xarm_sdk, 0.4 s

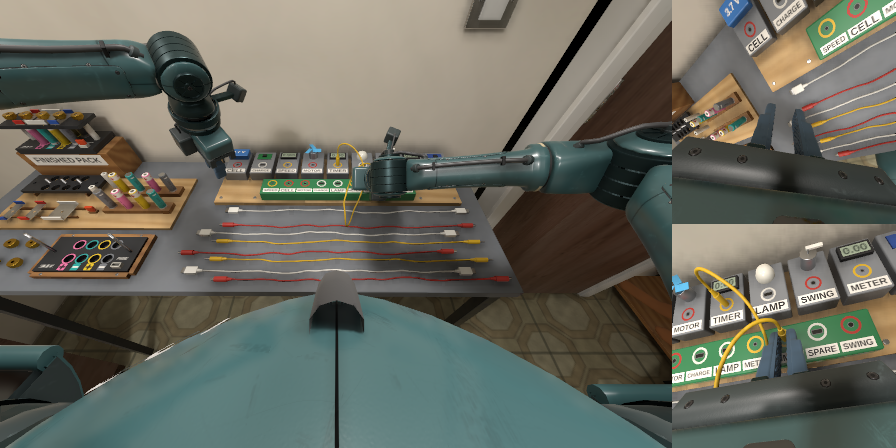R 562 -89 60, 73 0 -68, 0 -100 0, 9. L 500 250 152, 24 23 -94, -68 -66 -34, 23. Base. Head 0 52. Camera 102 0 465, 62 0 -79, 0 -100 0
right.set_servo_cartesian([562.0, -89.3, 60.5, 180.0, -47.0, -0.2])
right.set_gripper_position(66)
left.set_servo_cartesian([500.0, 250.5, 151.8, -160.4, 0.0, -45.9])
left.set_gripper_position(179)
base.move(0.0, 0.0, 0.0)
head.move(0.1, 51.9)

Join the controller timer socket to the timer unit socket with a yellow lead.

right.set_servo_cartesian([560.7, -89.4, 51.3, 179.9, -45.1, 0.0])
right.set_gripper_position(0)
left.set_servo_cartesian([501.6, 250.3, 150.4, -160.5, 0.1, -45.9])
base.move(-0.1, 0.1, 0.0)
